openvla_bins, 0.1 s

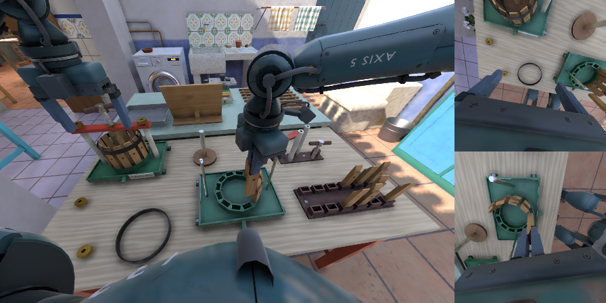R 64 38 362, 1 74 68, 37 63 -68, 6. L -293 -62 346, -1 74 67, 99 -9 12, 110. Base. Head 7 43. Camera 510, 0 -73 -68

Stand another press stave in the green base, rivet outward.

128 136 135 128 128 127 0 128 128 128 128 128 128 255 128 128 128 128 128
